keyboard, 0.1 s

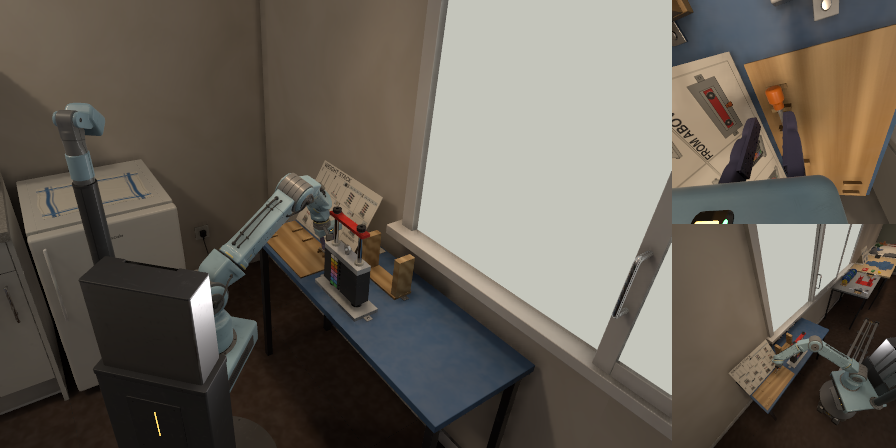R -11 1035 1601, 14 99 -3, -85 10 -52, 28. Base. Camera 1108, 2 50 86, 100 -3 0

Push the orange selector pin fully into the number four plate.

> d2 f8 s2 q1
